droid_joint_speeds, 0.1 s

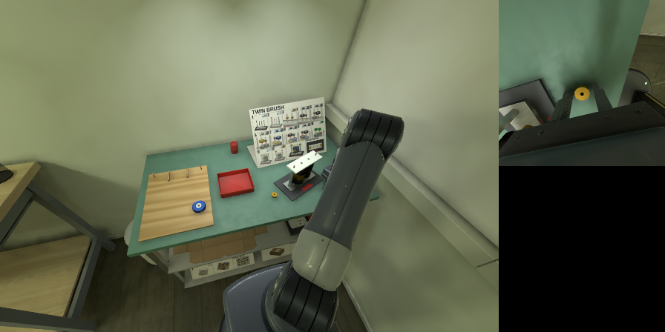R joints 46 56 76 0 49 25, 419 -370 834, 0 0 -100, -94 -33 0, 40. Torso joints 516. Base. Head -16 46. Camera 18 130 1543, 67 -19 -72, -28 -96 0

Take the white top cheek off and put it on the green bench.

[0.00, -0.06, 0.01, 0.00, 0.06, 0.00, 0.63, 0.001, 0.000, 0.000, 0.00, 0.00, 0.00]
